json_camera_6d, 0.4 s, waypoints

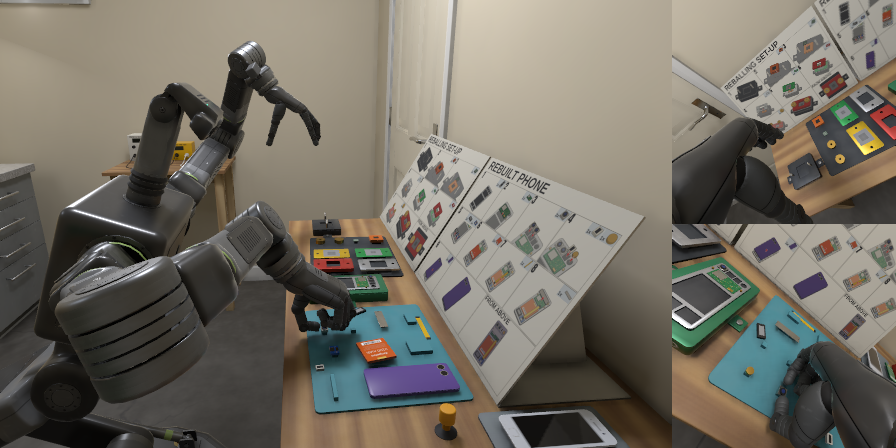R -19 186 746, 0 95 31, 99 -4 11, 6, tips 17 32 106, 18 63 107, 7 43 74, -10 41 65, -22 39 59. L -110 -212 1116, 0 95 31, -99 4 -12, 96, tips 15 12 123, 21 -106 124, 4 -106 125, -13 -107 122, -28 -104 102. Base. Camera 419, 0 -95 -31
{"right": {"position": [-0.019, 0.186, 0.746], "rotation": [-0.121, -0.309, 0.943, 0.993, -0.041, 0.114], "gripper": 0.006, "thumb": [0.017, 0.032, 0.106], "index": [0.018, 0.063, 0.107], "middle": [0.007, 0.043, 0.074], "ring": [-0.010, 0.041, 0.065], "little": [-0.022, 0.039, 0.059]}, "left": {"position": [-0.110, -0.212, 1.116], "rotation": [0.125, 0.310, -0.943, -0.992, 0.037, -0.119], "gripper": 0.096, "thumb": [0.015, 0.012, 0.123], "index": [0.021, -0.106, 0.124], "middle": [0.004, -0.106, 0.125], "ring": [-0.013, -0.107, 0.122], "little": [-0.028, -0.104, 0.102]}, "base": [0.000, 0.000, 0.000]}

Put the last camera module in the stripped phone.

{"right": {"position": [-0.019, 0.186, 0.746], "rotation": [-0.121, -0.310, 0.943, 0.993, -0.041, 0.114], "gripper": 0.000, "thumb": [0.017, 0.037, 0.106], "index": [0.018, 0.059, 0.107], "middle": [0.007, 0.043, 0.074], "ring": [-0.010, 0.041, 0.065], "little": [-0.021, 0.039, 0.060]}, "left": {"position": [-0.110, -0.212, 1.116], "rotation": [0.125, 0.308, -0.943, -0.992, 0.037, -0.119], "gripper": 0.096, "thumb": [0.015, 0.012, 0.123], "index": [0.021, -0.106, 0.124], "middle": [0.004, -0.106, 0.125], "ring": [-0.013, -0.107, 0.122], "little": [-0.028, -0.104, 0.102]}, "base": [0.000, 0.000, 0.000]}
